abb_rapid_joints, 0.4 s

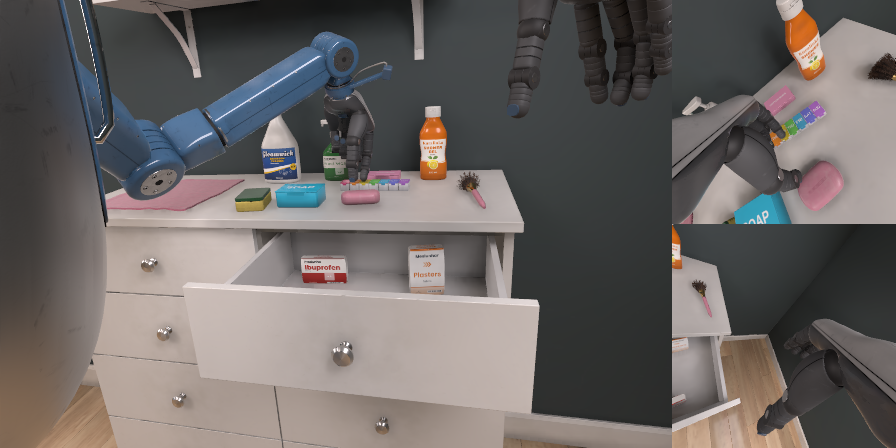R joints 99 25 -91 115 -119 89 -90, 674 36 410, 0 0 -100, 100 0 0, 136, tips 21 -15 175, 30 148 177, 6 149 178, -18 150 173, -40 147 146. L joints 32 46 -9 91 32 -98 44, 742 595 223, -17 -15 -97, -72 -65 22, 46, tips 21 -20 177, 21 -113 178, 9 -62 105, -14 -57 94, -30 -55 85. Torso joints 422. Camera 167 -298 454, 46 83 -32, 86 -51 -7
T_ROB_R: MoveAbsJ [99.0,24.9,-90.8,114.5,-118.5,89.2,-90.0], vmax, fine, tool0;
T_ROB_R: g_MoveTo 136.3;
T_ROB_R: Set_thumb [21.2,-15.5,175.3];
T_ROB_R: Set_index [29.9,148.4,177.0];
T_ROB_R: Set_middle [5.6,149.1,178.0];
T_ROB_R: Set_ring [-17.8,149.7,172.7];
T_ROB_R: Set_little [-39.9,147.0,145.9];
T_ROB_L: MoveAbsJ [31.8,46.5,-9.3,90.5,31.6,-98.3,44.2], vmax, fine, tool0;
T_ROB_L: g_MoveTo 46.1;
T_ROB_L: Set_thumb [21.4,-19.9,176.6];
T_ROB_L: Set_index [21.5,-112.9,177.9];
T_ROB_L: Set_middle [8.8,-61.7,105.4];
T_ROB_L: Set_ring [-13.8,-57.1,93.9];
T_ROB_L: Set_little [-30.5,-55.2,84.8];
Set_torso [421.5];

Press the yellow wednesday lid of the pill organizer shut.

T_ROB_L: MoveAbsJ [32.4,46.9,-9.3,91.8,31.4,-99.1,44.1], vmax, fine, tool0;
T_ROB_L: g_MoveTo 35.4;
T_ROB_L: Set_thumb [22.4,-28.2,162.4];
T_ROB_L: Set_index [22.3,-104.4,162.3];
T_ROB_L: Set_middle [8.5,-61.7,105.9];
T_ROB_L: Set_ring [-14.7,-56.8,93.9];
T_ROB_L: Set_little [-30.2,-55.3,84.8];
